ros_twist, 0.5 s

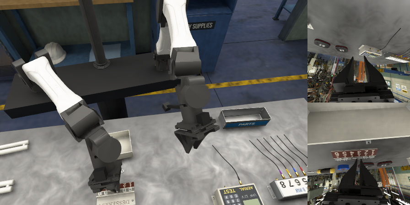R 605 -2 30, 67 5 -74, 11 98 17, 8. L 573 240 121, 68 9 -72, -31 93 -18, 30. Camera 797 66 645, -62 16 -77, 25 97 0

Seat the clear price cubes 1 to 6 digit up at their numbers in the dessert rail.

right_twist: {linear: {x: 0.003, y: 0.002, z: -0.009}, angular: {x: 0.01, y: -0.01, z: 0.00}}
right_gripper: {position: 0.000}
left_twist: {linear: {x: -0.001, y: 0.000, z: 0.000}, angular: {x: 0.00, y: 0.00, z: 0.00}}
left_gripper: {position: 0.030}
